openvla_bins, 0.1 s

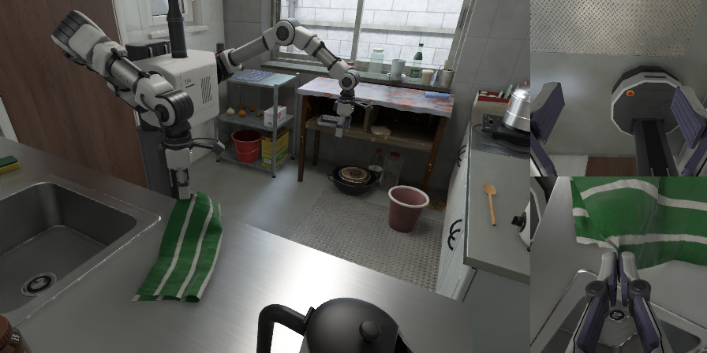R -202 39 834, -1 86 50, 12 50 -86, 2. L 325 -186 1396, -1 86 50, -48 44 -76, 96. Camera 582, 1 -87 -50

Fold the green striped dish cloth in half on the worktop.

126 134 137 127 130 130 0 128 128 128 128 128 128 255
